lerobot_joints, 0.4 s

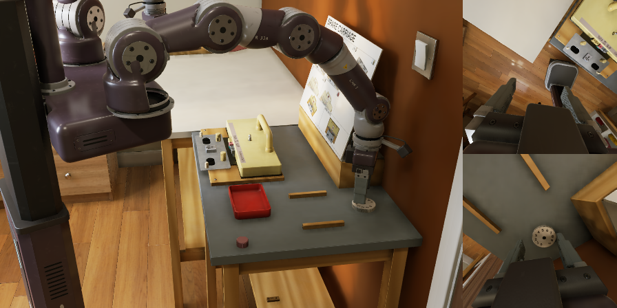R joints 14 77 11 52 0 40 -142, 564 -315 49, 0 0 -100, 79 61 0, 67. L joints 32 7 31 109 0 34 -32, 335 360 280, 0 0 -100, 0 -100 0, 94. Torso joints 825. Base. Camera -260 -1066 688, 46 77 -45, 85 -52 -1
{"right_j1.pos": 14.1, "right_j2.pos": 76.6, "right_j3.pos": 10.9, "right_j4.pos": 51.9, "right_j5.pos": -0.1, "right_j6.pos": 40.1, "right_j7.pos": -141.6, "right_grip.pos": 71, "left_j1.pos": 32.2, "left_j2.pos": 7.0, "left_j3.pos": 30.6, "left_j4.pos": 108.9, "left_j5.pos": 0.1, "left_j6.pos": 33.6, "left_j7.pos": -32.2, "left_grip.pos": 100, "t1.pos": 824.7, "forward.pos": 0.0, "left.pos": 0.0, "turn_left.pos": 0.0}

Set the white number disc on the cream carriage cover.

{"right_j1.pos": 14.3, "right_j2.pos": 81.2, "right_j3.pos": 10.2, "right_j4.pos": 48.5, "right_j5.pos": -0.1, "right_j6.pos": 39.7, "right_j7.pos": -141.7, "right_grip.pos": 93, "left_j1.pos": 32.2, "left_j2.pos": 7.0, "left_j3.pos": 30.6, "left_j4.pos": 108.9, "left_j5.pos": 0.1, "left_j6.pos": 33.6, "left_j7.pos": -32.2, "left_grip.pos": 100, "t1.pos": 824.7, "forward.pos": 0.1, "left.pos": 0.0, "turn_left.pos": 0.0}
